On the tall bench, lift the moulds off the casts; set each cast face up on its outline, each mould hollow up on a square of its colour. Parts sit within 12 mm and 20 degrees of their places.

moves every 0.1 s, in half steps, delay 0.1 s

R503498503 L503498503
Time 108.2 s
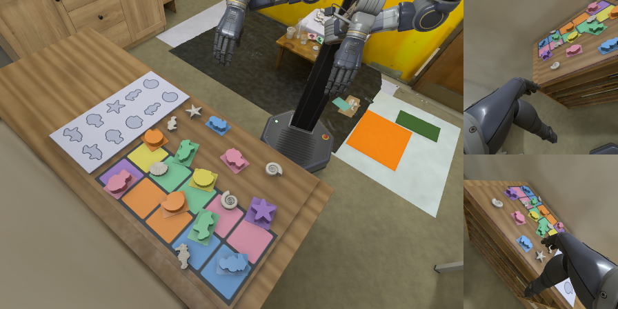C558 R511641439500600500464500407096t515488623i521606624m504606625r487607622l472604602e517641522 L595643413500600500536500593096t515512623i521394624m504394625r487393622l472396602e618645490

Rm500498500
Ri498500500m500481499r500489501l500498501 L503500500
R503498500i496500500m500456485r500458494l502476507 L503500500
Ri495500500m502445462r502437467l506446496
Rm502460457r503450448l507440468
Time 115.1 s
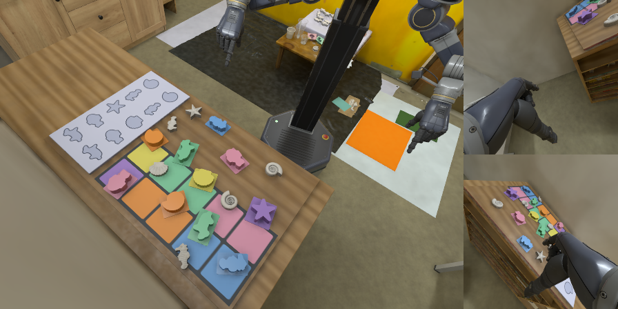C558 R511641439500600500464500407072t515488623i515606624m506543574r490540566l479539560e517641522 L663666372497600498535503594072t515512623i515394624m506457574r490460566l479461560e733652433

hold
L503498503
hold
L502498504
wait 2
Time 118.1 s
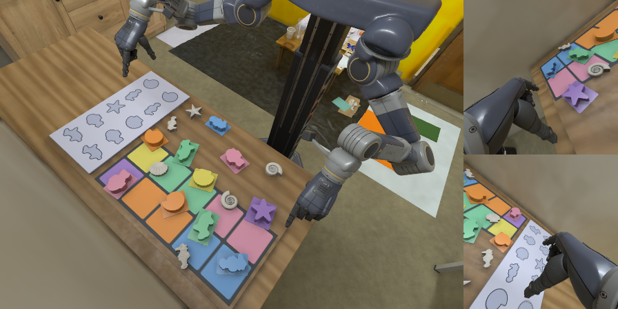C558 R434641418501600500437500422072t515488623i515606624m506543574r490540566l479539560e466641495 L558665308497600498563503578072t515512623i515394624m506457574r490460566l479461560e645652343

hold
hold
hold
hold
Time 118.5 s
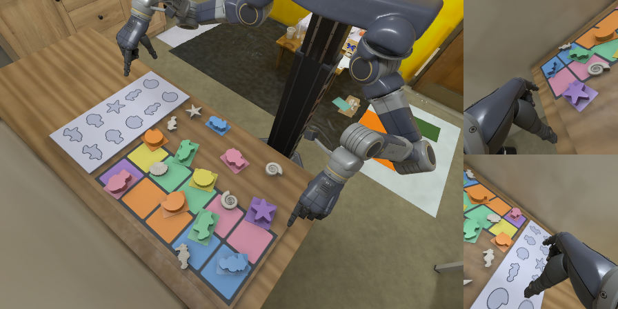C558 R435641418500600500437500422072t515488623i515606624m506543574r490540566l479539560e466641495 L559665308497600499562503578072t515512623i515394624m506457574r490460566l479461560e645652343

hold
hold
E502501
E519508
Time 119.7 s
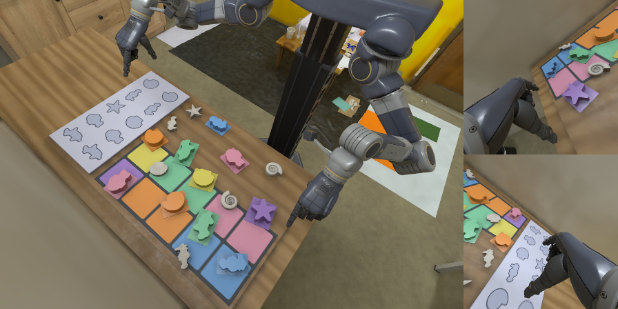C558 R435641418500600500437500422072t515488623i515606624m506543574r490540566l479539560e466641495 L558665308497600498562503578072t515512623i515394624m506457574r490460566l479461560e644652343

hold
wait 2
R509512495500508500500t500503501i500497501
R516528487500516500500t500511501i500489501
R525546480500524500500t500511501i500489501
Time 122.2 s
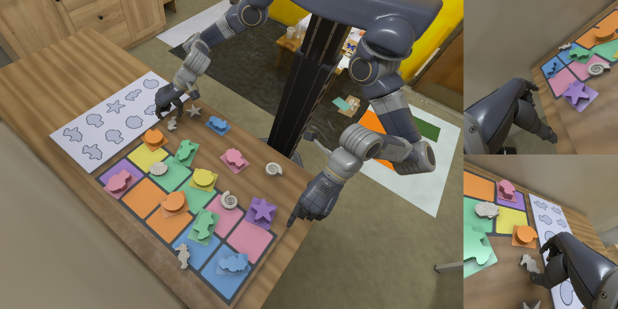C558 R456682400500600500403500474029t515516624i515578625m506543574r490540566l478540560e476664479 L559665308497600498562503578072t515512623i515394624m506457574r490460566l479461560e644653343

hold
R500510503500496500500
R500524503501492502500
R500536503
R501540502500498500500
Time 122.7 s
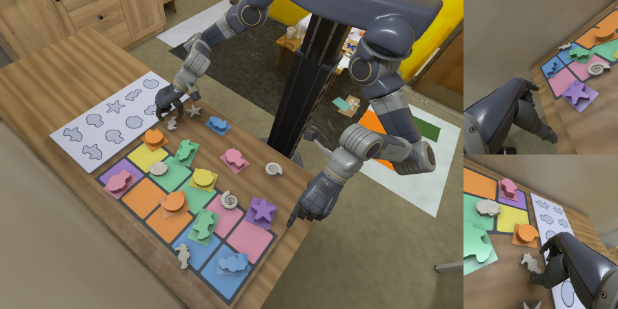C558 R456686400500600500404500471029t515516624i515578625m506543574r490540566l478540560e478666481 L559665308497600499562503578072t515512623i515394624m506457574r490460566l479461560e644653343

R501534502e513506510
R501522502t500504500i500496500
R501512502t500512500i500488500
Rt500512500i500488500
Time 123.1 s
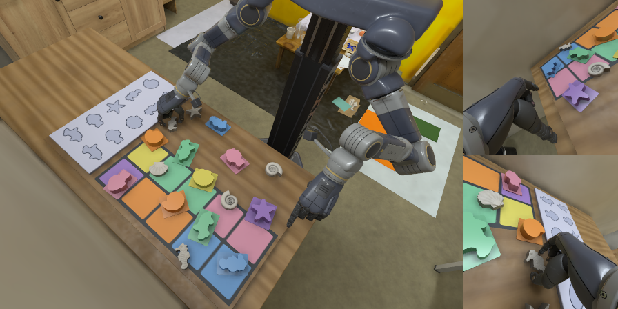C558 R456692400500600501404500470026t515518624i515575625m506543574r490540566l478540560e481667483 L559665308497600498562503578072t515512623i515394624m506457574r490460566l479461560e644652343

Rt500511500
R500500503t500499499i500497499
Rt500503499i501493498m500500498r500500498l501500498
Rt501504498m500500497r500500497
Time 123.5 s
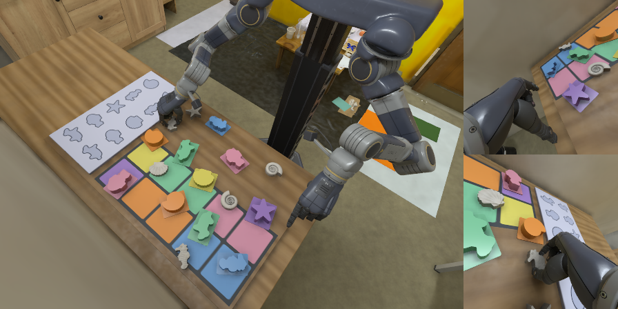C558 R456693400500600500404500471016t515524624i515568626m506543574r490540566l478540560e481667483 L559665308497600499562503578072t515512623i515394624m506457574r490460566l479461560e644653343

Rt501507499i501494499m500500497r500500497l501500497
Rm500500497r500500497
R501498502m500500497r500500497l500500498 L498500501t500496501i500504501
R501490502i500494499m500500497r500500497l500500498 L485502504500502500500t500491502i500509502
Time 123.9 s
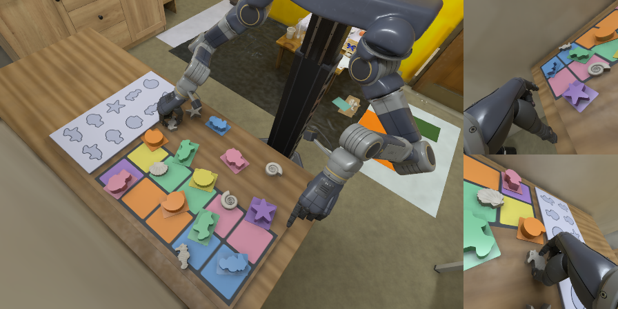C558 R456693400500600500404500471016t515525624i515567625m506544570r490540562l479540557e481667483 L559665308497600498562503578072t515512623i515395624m506457574r490460566l479461560e644652343

R500480500m500500497l500500498 L469504507500506500500t500485503i500515503m500500499r500500499l500499499
R500466500 L448508509500508500500t500496500i500504500m500499500r499500500
R500452503m500501498r500501498l500501498 L429510511500510500500t500492501i500508501m500500499r500500499
R490448510500506500500 L415514515499510498500t501477500i501523500m500500497r500500497l501500498
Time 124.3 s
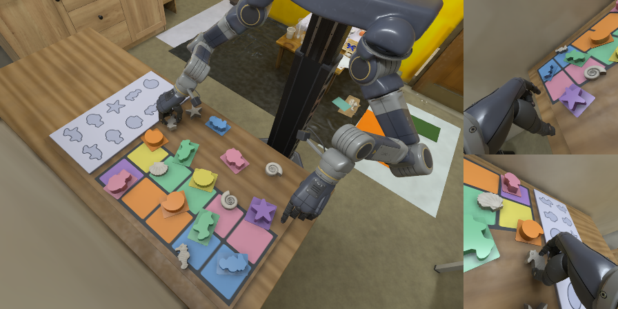C558 R456688400500600500404500471016t515525624i515567626m506544567r490540560l479540554e478666481 L550667309497600499566503575055t515501625i515406626m506456574r490460566l478461559e637652338

R476454522500512500500e478480495 L403516517499510498500t500498500i500503500m500501500r501500500l501500500e426484462
R459466536500518500500i501493498m500500499r499501499e483482508 L399516518500510500500t500508498i500490498m500500502r500500501l500500501e420482465
R447474548500522500500e494486518 L400514517500510500500i499484498m500500502e418486471
R436484557500524500500m500500499r500501499l500501499e501490527 L399516518500510500500e414488480
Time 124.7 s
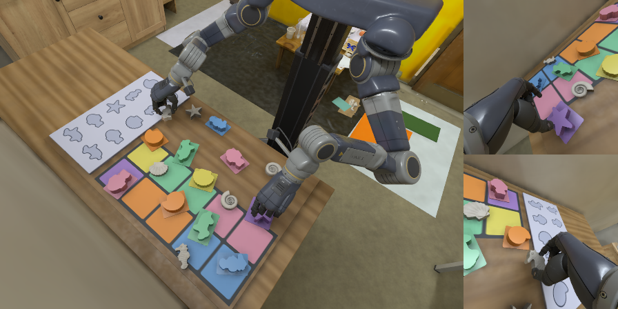C558 R449679406500600500402500481016t515525624i515567625m507544565r490541558l478541553e475662482 L529671312498600499572502570050t515497625i516409626m506457574r490460566l479461559e620649331

R427490562500524500500t500507499e505490532 L400514517500510500500e413486485
R424492564500524500500e504490530 L400514517500510500500e414484492
R425492566500524500500e503490526 L399516515498508501500e413484498
R425494566501524502500e500488523 L399516515498508501500e413484504
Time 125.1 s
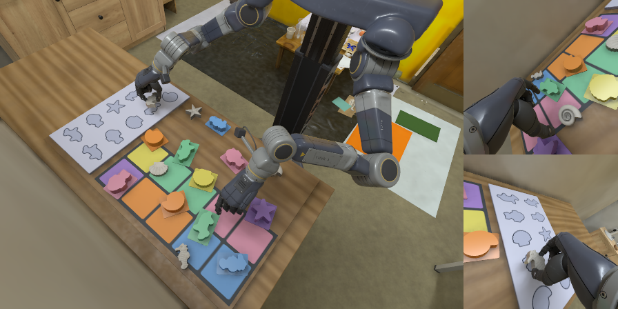C558 R433677419501600500400501499016t515525625i515567625m507545565r490542557l478542552e476660489 L506674315499600500577501564056t515501624i515405625m506457574r490460566l478461559e600645328

R425494563500524503500e497486518 L402516515500510500500e412482509
R433500557500524500500e497490513 L402514515500510500500e413480516
R442510549500522500500e498494507 L403516514500510503500e414480524
R457522540501520502500 L412514512500510503500e421480526
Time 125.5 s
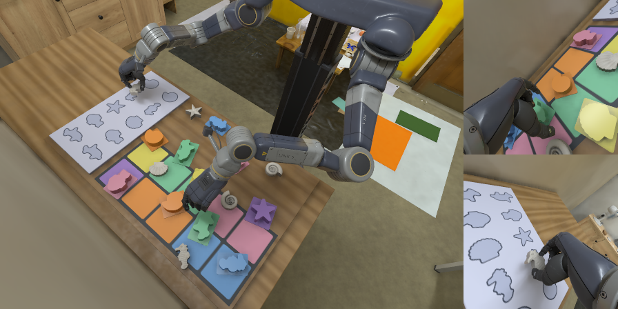C558 R417677432501600500401501517016t515525625i515567625m507545565r490542557l478542552e476658492 L484678319500600500581500558056t515501624i515405625m506457574r490460566l478461559e581640332

R473530527500516503500 L426512511500510500500
R489536512 L444506507500508500500
R500538503501502502500 L463504505500506503500
R504532499 L483500501
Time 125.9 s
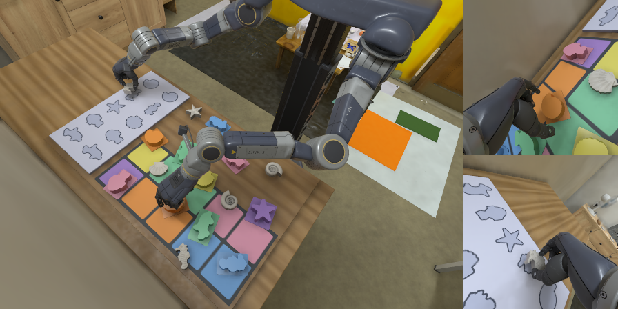C558 R411684437500600500403500526016t515525625i515567625m507545565r490542557l478542552e479661492 L468681321501600500585499553056t515501624i515405625m506457574r490460566l478461559e569637337

R504524499
R503514500 L504500499500500500500
R503508500 L506500501
hold
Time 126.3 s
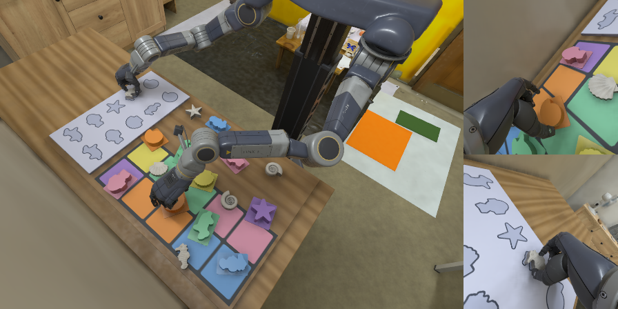C558 R411689437500600501403500526016t515525625i515567625m507545565r490542557l478542552e480662492 L467681321500600500585500552056t515501624i515405625m506457574r490460566l478461559e568637338

hold
hold
R503498500 L503498500
hold
hold
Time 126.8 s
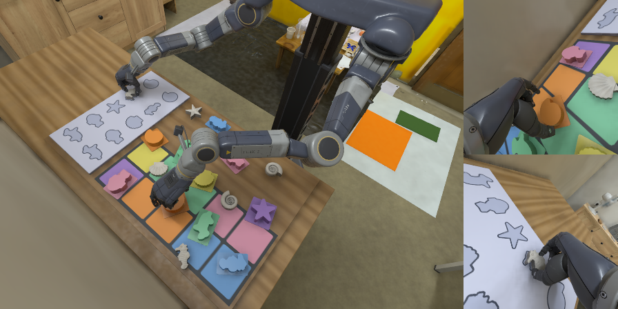C558 R411690437500600501403500526016t515525625i515567625m507545565r490542557l478542552e480663492 L467681321500600500585500552056t515501624i515405625m506457574r490460566l478461559e568637337

R506498501
hold
R504498499
hold
hold
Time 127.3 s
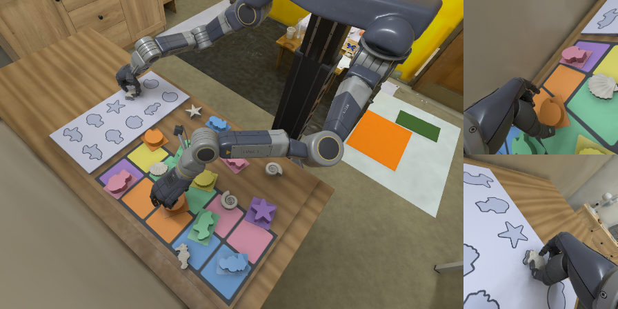C558 R411690437500600501403500526016t515525625i515567625m507545565r490542557l478542552e481663492 L466681321500600500585500552056t515501624i515405625m506457574r490460566l478461559e568637338

Rt501504499i501497499
R503500500t501500500i500499500
Rt500498500i500501500
Rt500497500i500503500
Rt500496500i500504500
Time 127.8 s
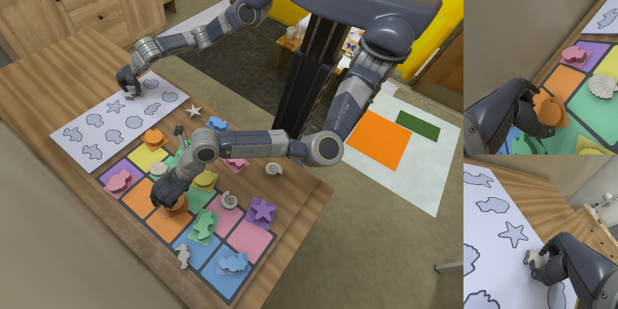C558 R411690437500600501403500526019t515523625i515569625m507545565r490542557l478542552e481663492 L467681321500600500585500552056t515501624i515405625m506457574r490460566l478461559e568637338

Rt500493500i500508500m500499502r500500502l500500502
Ri500507500m500499505l500498504
Ri500505500m500500506r500499506l500499503
Rm500500506r500500504l501498503
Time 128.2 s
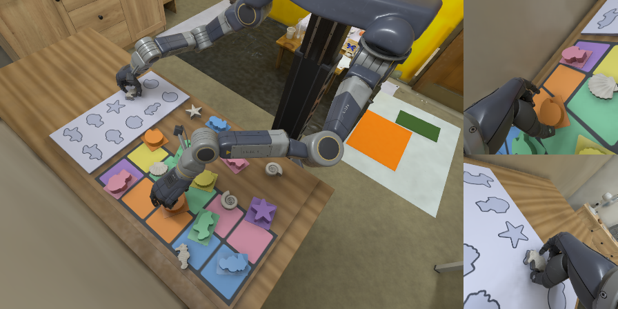C558 R411690437500600501403500526029t515516625i515577625m507544569r490541560l478540555e481663492 L466681321500600500585500552056t515501624i515405625m506457574r490460566l478461559e568637338

Rm500500504r499500504l501499503 L503500500
Rm500500503l501499503 L503510500
Rr500500502l500500502 L506522501
L506534501
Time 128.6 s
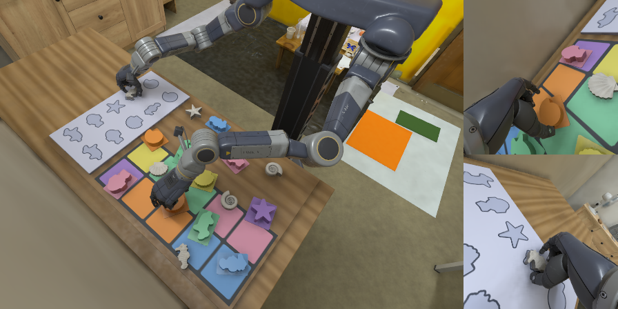C558 R411690437500600501403500526030t515516625i515577625m507544574r490541564l479539559e481663492 L467684321500600500585500552056t515501624i515405625m506457574r490460566l478461559e568638338

Rr500499501l500500501 L504538499
Rr500499501 L503534500
L503522500t500494500i500506500
L503510500t500486500i500514500
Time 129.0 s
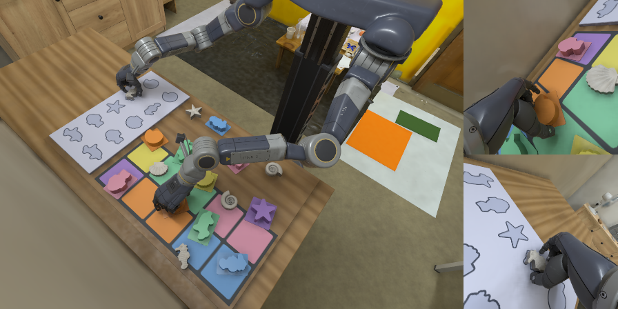C558 R411690437500600501403500526030t515516625i515577625m507544574r490540566l478539560e481663492 L467691321500600500585500552054t515500624i515407625m506457574r490460566l478461559e568641339

L503504500t500486500i500513500
Lt500496500i500504500
Lt500492500i501508500m500500498r500500498l501500498
Lt500486500i501514500m500500497r500500497
Lm500500497l501500497
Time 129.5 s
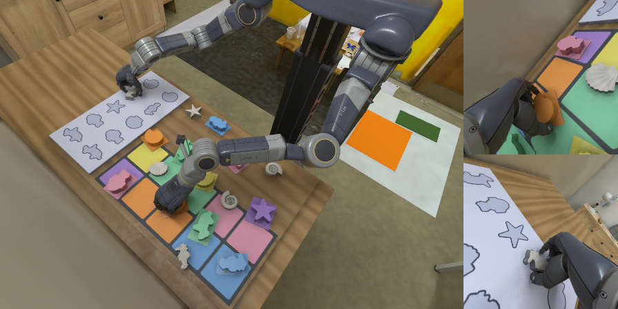C558 R411690437500600501403500526030t515516625i515577625m507544574r490540566l479539560e481663492 L467691321500600500585500552044t515493624i515414625m506456573r490460565l479461558e568642340

Lt501483499i501516499m500500497r500500497
Lm500500497r500500497l501500498
Lm500500497r500500497l500500498
Lm500500497r500500497l500500498
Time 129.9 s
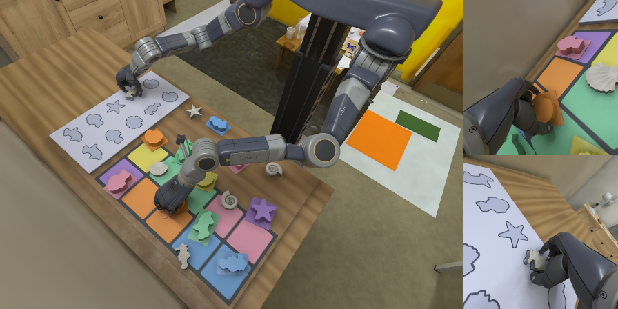C558 R411690437500600501403500526030t515516625i515577625m507544574r490540566l479539560e481663492 L467691321500600500585500552043t515493624i515414625m506456569r490460561l479460555e568642339

hold
L506500501m500500497r500499497l500499498
hold
Lt502484499m500500497l500499498
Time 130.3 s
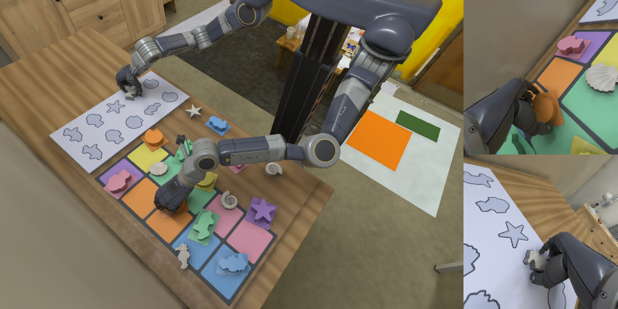C558 R411690437500600501403500526030t515516625i515577625m507544574r490540566l479539560e481663492 L467691321500600500585500552043t515493624i515414625m506456566r490459558l479460553e569642339

hold
Lm500499498r499499499l500499499
R503494500 L503496500
R503486500 L503486500
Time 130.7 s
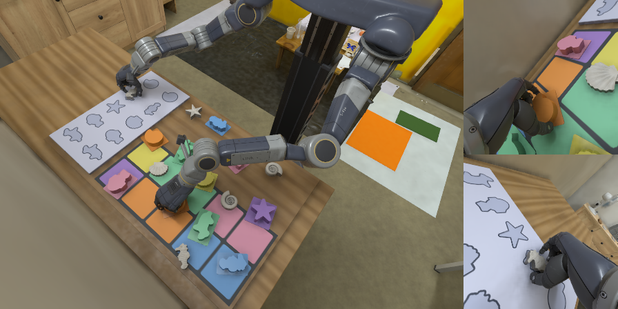C558 R411690437500600501403500526030t515516625i515577625m507544574r490540566l479539560e481663492 L467691321500600500585500552043t516493624i515414625m506456563r490459557l478459551e569642339

R503474500e486484501 L503472500r500498499
R503460500e480478504 L503456500
R506450495496498498500 L504446502502502506500e506480485
R514446486488496492500 L508442501506504513500e522488480
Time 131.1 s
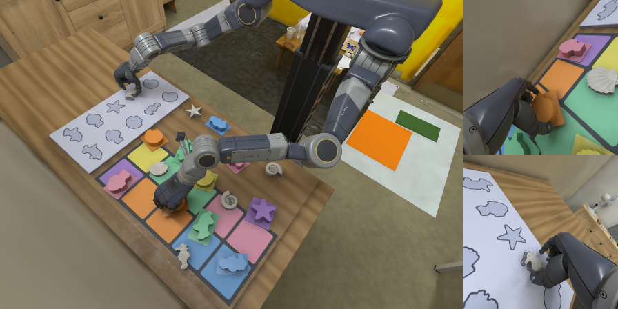C558 R411684437500600500403500526030t515516625i515577625m507544574r490540566l479539560e477659492 L467685321499600500585500552043t516493624i515414625m506455563r490457556l478458551e569639337

R524448470481494487500t500492500i500509500 L517446502509506521500
R535452454475492485500t500484500i500517500 L521452504513508528500
R545460441471490483500t500481500i500519500 L524458504516510533500
R551464430472488481500 L527460504518510535500
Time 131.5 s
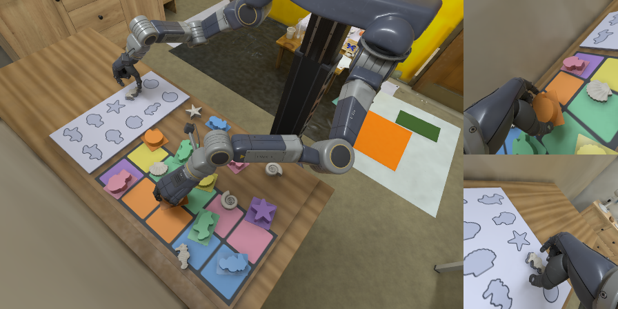C558 R417673428510598485403513520047t515505625i515590626m507544574r490540566l479539560e474658489 L469674322482598508587512548043t516493624i515414625m506455563r490457556l478458551e581643333

R555468425472488481500e485500469 L528464506515510534500
R555468422471490480500e486500467 L528466506515508534500
R556468423471490480500e489504465 L529466507516508533500
R556470423471490483500e493508462 L529466507516510533500
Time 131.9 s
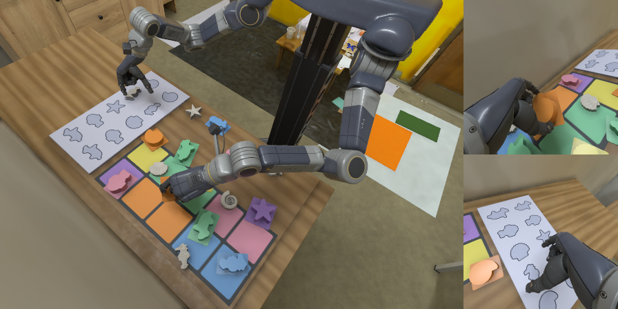C558 R429666411526590466405530507061t515495625i515598625m507544574r490540566l479539560e472658481 L474666323459589521585529545043t516493624i515414625m506455563r490457556l478458551e593653334

R555470422471490483500e495510463 L528466506518510535500
R555470422471490480500e497510461 L528466506518510535500
R555470422471488480500e500510459 L526468507515510534500
R555470422469488481500e503512459 L526468507515510534500
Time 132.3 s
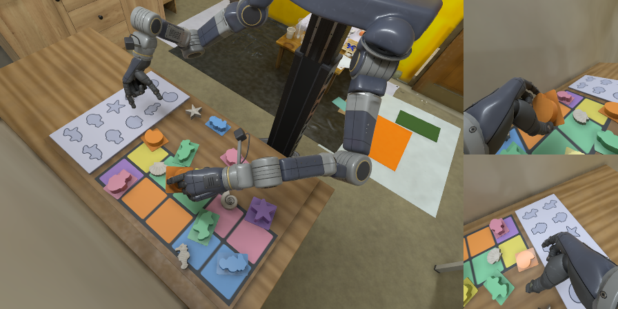C558 R442659393542576450410543491061t515495625i515598625m507544574r490540566l479539560e471660473 L479658325440572535579544543043t516493624i515414625m506455563r490457556l478458551e600662340

R556470423469490481500e504512461 L525468508516510533500
R556470423471490483500e507514461 L525468505516508533500
R555470422471490483500e509512460 L525468505515508534500
R557472421471490480500e511512460 L525468508516510536500
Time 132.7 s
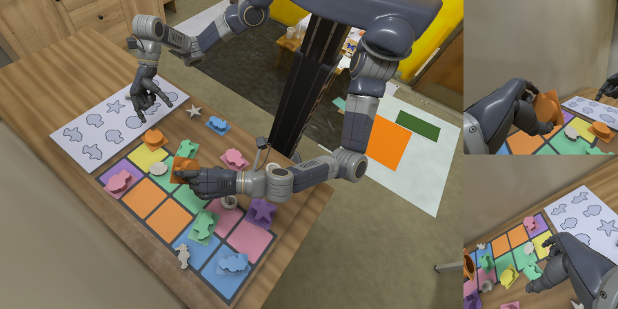C558 R454652375555557440418551474061t515495625i515598625m507544574r490540566l479539560e472663465 L483650326427550546568558544043t516493624i515414625m506455563r490457556l478458551e602670348

R557472421471490480500 L523470510518510535500
R555470422471490483500 L523468510516510533500
R555472422471490483500 L522470508515510534500
R557472421469490481500 L521474506515510534500t500484499
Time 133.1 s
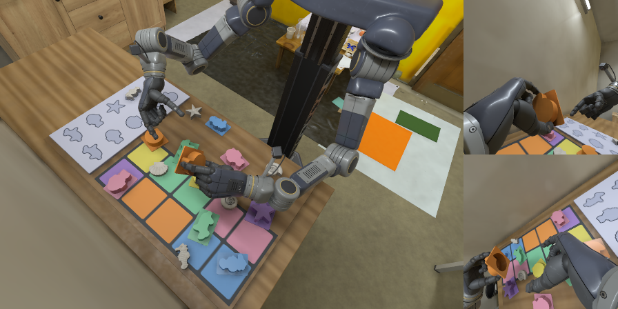C558 R467645357567535435429555456061t515495625i515598625m507544574r490540566l479539560e475666455 L488642328421524557555568548043t516493624i515414625m506455563r490457556l478458551e600675355

R554474423469490481500 L515480506515508531500
R548476433471490480500e518512468 L512486506513508526500
R540482447473492483500e517510476 L508490504508506517500
R528488462479494486500 L503494503503502507500
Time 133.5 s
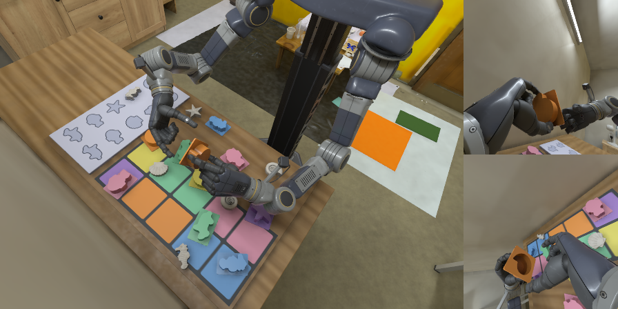C558 R478639341576510435441553439061t515495625i515598625m507544574r490540566l479539560e480669448 L491638329422502563543574552043t515493624i515414625m506455563r490457556l478458551e596677359

R516492479485496491500
R508496494492498496500 L503500503
hold
R501498502
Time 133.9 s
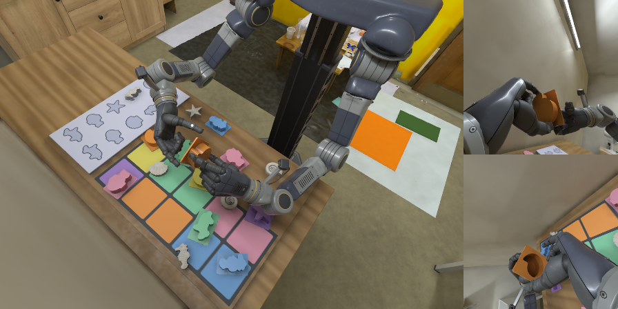C558 R481637337578500437446550433061t515495625i515598625m507544574r490540566l479539560e482670447 L491637329422500563542574552043t515493624i515414625m506455563r490457556l478458551e596677359

L501498502
hold
hold
L500498503
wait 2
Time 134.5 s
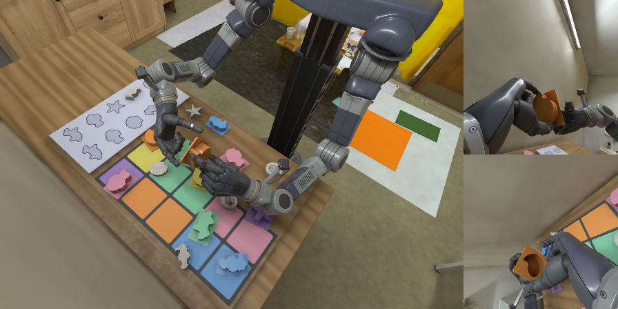C558 R481637337578500437446550433061t515495625i515598625m507544574r490540566l479539560e482670447 L491637329422500563542574552043t515493624i515414625m506455563r490457556l478458551e596677359

hold
R509500495
R518500488
R525500483503498500500
R528500480
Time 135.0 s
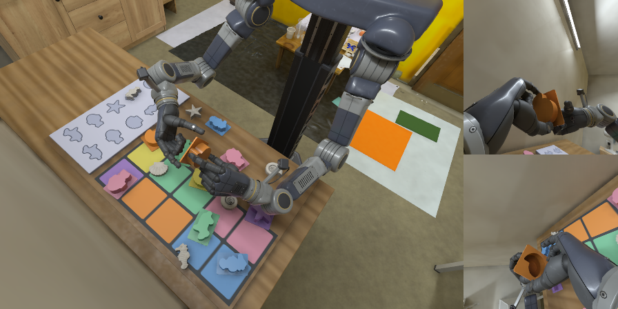C558 R483637335578500437446550433061t515495625i515598625m507544574r490540566l479539560e482670445 L491637329422500563542574552043t515493624i515414625m506455563r490457556l478458551e596677359

R523498484500500500500
R518498491t500504500i500496500
R510500497t500511500i500488500
R506500498t500511500i500488500
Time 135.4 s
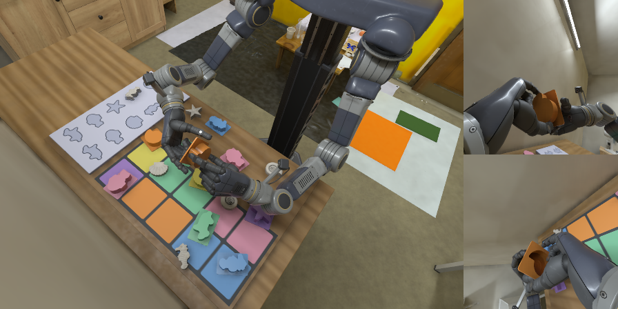C558 R487637332578500438446551433057t515498625i515595626m507544574r490540566l479539560e482670443 L491637329422500563542574552043t515493624i515414625m506455563r490457556l478458551e596677359

R503498500t500510500i500489500
Rt500498500i500489500
Rt500502500i500498500
Rt501509500i501494500m500500497r500500497l500500498
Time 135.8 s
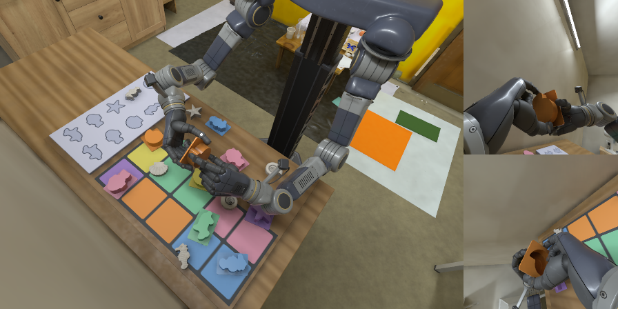C558 R487638331578500438446551433045t515504625i515583626m507544574r490540566l479539560e482669443 L491637329422500563542574552043t515493624i515414625m506455563r490457556l478458551e596677359

Rt501517500i501491500l501500497
Rt501514500i501490500m500500497r500500497
Rt500515499i501486499m500500497r500500497l501501497
Ri501485499m500500497r500500497
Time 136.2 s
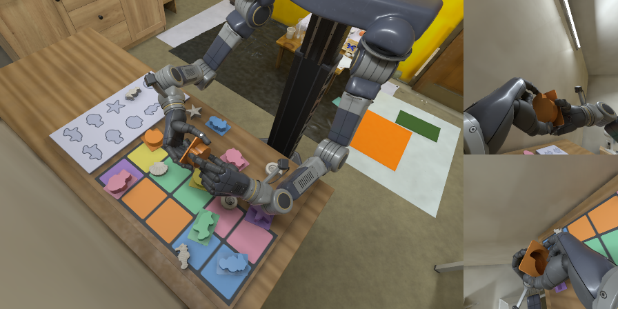C558 R487637331578500438446551433041t515508625i515584626m507544571r490540563l479539557e482669443 L491637329422500563542574552043t515493624i515414625m506455563r490457556l478458551e596677359

Rm500500497r500500497l500500498
R498500504t501514499m500500497r500500497l500500498
hold
Rm500500497r500501498l500501498 Lt503484499
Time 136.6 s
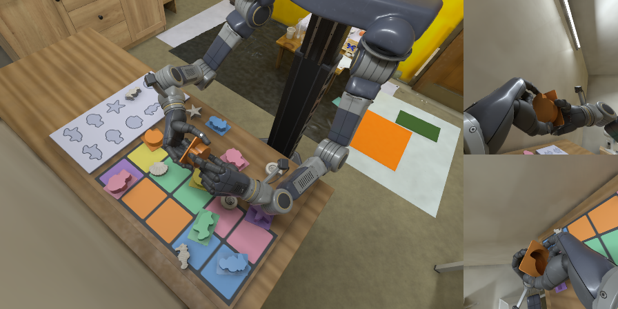C558 R487638331578500438446551433040t515508624i515583625m507544567r490540559l479540554e482670443 L490637330422500563542574552043t515493624i515414625m506455563r490457556l478458551e596677359

R500498503
hold
Rm500501498r500501499l500501499 L503498500t500492500i500508500
R498498504 L501498502t499500500i500500501
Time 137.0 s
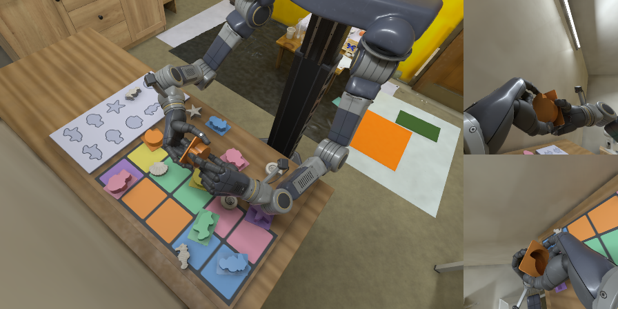C558 R487638331578500438446551433040t515508624i515583625m507544564r490541557l478541552e482670443 L490637330422500563542574552043t515493624i515414625m506455563r490457556l478458551e596677359

R497498505 L501498504t499501500i500498500
R497498505r499501499 L501498504t500503500i500498500
R497500505 L498498504t500504500i500497500
R497500505 L497498505t500507500i500493500m500501503r500501502l500501501
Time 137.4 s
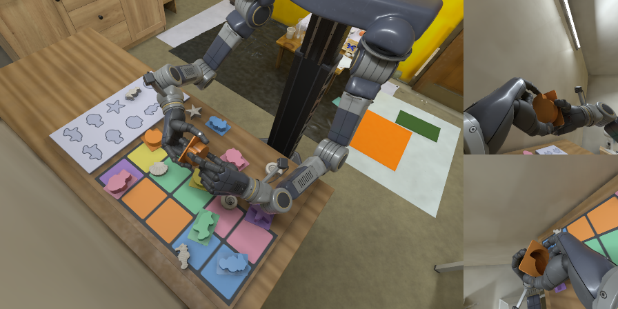C558 R486637332578500437446550433040t515509624i515583625m507545563r490542556l478542551e482670444 L490637330422500563542574552048t515496624i515411625m506455563r490457556l478458551e596677359

R497498505 L501498502m500501506r500504504l500500503
R498498507 L507500497m500500507r500501505l500501503
R496498508 L517500489m500500506r500501503l501503504
R490498510 L527498483m500500505r500499504l501502505
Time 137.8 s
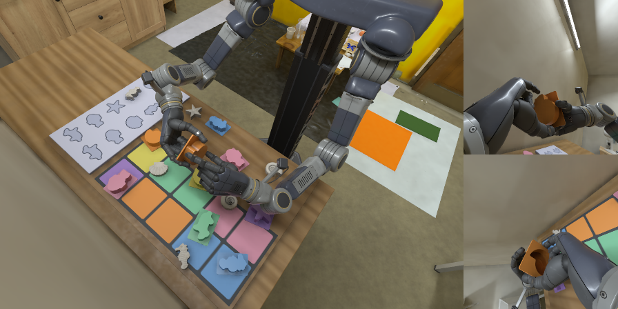C558 R485638333578500438446551433040t515509624i515583625m507545563r490542556l478542551e482670444 L491637329422500563542574552056t515501624i515405625m506456570r490459561l478460555e596677359

R484500513502500506500 L537498475m500500504
R479504512506496513500 L542498469r500499503e517494486
R477510506509494521500 L546500465r500500502l500500502e519494482
R472516500513492528500 L551500461
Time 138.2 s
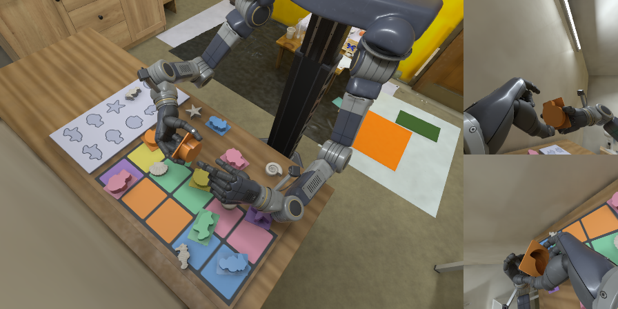C558 R480639335579510439443548433040t515509624i515583625m507545563r490542556l478542551e479667445 L500637322422500563542574552056t515501624i515405625m506456574r490458564l478461559e600676357

R469522497515490534500 L545498466r500501501
R467526494515490534500 L532496476r500501501
R467528491515490534500e469458487 L518498488
R467530491515490534500e470458485 L509498498
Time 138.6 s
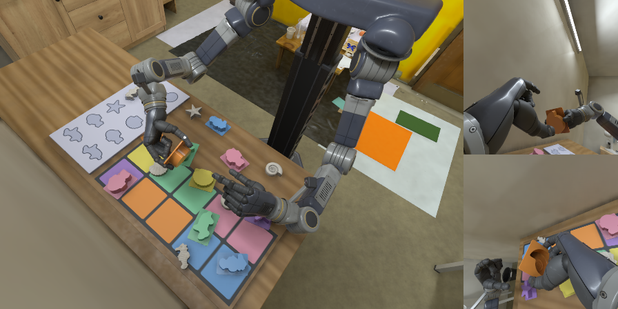C558 R473646334578536448437540434040t515509624i515583625m507545563r490542556l478542551e472659442 L507637316422500563542574552056t515501624i515405625m506456574r490460566l478461560e602676356

R465530492515492534500e475462485
R467530491515492534500
R468530490515490534500
R471530490515490534500
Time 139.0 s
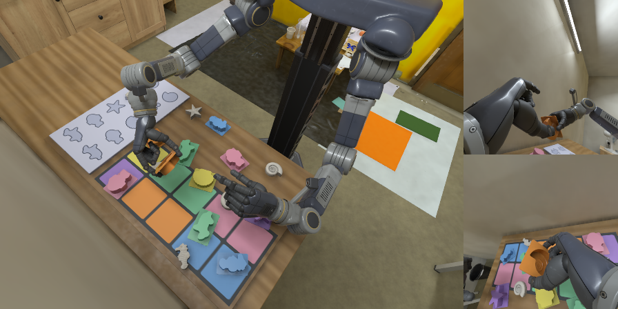C558 R465654332569560459433531433040t515509624i515583625m507545563r490542556l478542551e467651439 L507637316422500563542574552056t515501624i515405625m506456574r490460566l478461560e602676356

R471530490515492534500
R470530491515492534500
R470530491515490534500
R470532491515490534500
